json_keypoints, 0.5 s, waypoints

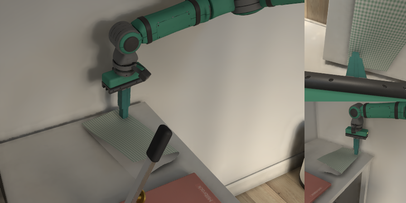R 521 536 769, 12 2 -99, -16 99 0, 0. Camera -364 894 1432, 74 -39 -55, -47 -88 -1
{"arm": {"points": [506.3, 534.1, 888.3, 522.4, 526.5, 769.2, 519.2, 546.3, 769.2]}}

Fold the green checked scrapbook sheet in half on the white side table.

{"arm": {"points": [456.6, 525.7, 968.3, 477.1, 492.9, 849.1, 465.7, 564.2, 849.4]}}
